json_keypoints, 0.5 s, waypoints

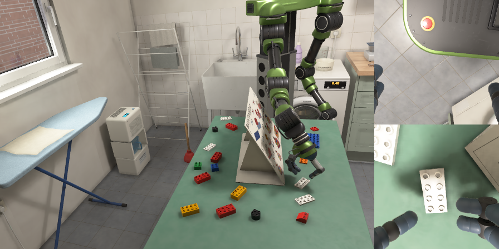R 701 -599 911, 7 1 -100, -97 -23 -7, 42, tips 0 -30 130, 12 29 131, -12 29 131. L 104 219 511, 4 0 -100, -100 0 -4, 126, tips 0 75 145, 12 -74 147, -12 -74 147. Base. Camera 1329 -1341 1627, -82 36 -44, 44 89 -11
{"right": {"points": [693.0, -600.4, 1030.8, 731.4, -592.1, 913.2, 671.2, -606.4, 908.9], "thumb": [0.0, -29.8, 129.5], "index": [11.5, 29.4, 130.9], "middle": [-11.5, 29.4, 130.9]}, "left": {"points": [99.4, 219.9, 631.2, 30.9, 219.7, 508.6, 176.9, 219.1, 514.0], "thumb": [0.0, 75.2, 145.4], "index": [11.5, -74.0, 146.6], "middle": [-11.5, -74.0, 146.6]}, "base": [0.0, 0.0, 0.000]}

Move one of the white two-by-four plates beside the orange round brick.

{"right": {"points": [693.1, -601.3, 1002.4, 731.4, -591.0, 885.0, 671.2, -606.2, 880.5], "thumb": [0.0, -30.1, 129.7], "index": [11.5, 29.4, 130.8], "middle": [-11.5, 29.4, 130.8]}, "left": {"points": [99.7, 219.8, 630.9, 31.1, 219.6, 508.3, 177.1, 219.1, 513.7], "index": [11.5, -74.1, 146.5], "middle": [-11.5, -74.1, 146.5]}, "base": [0.1, 0.1, 0.000]}
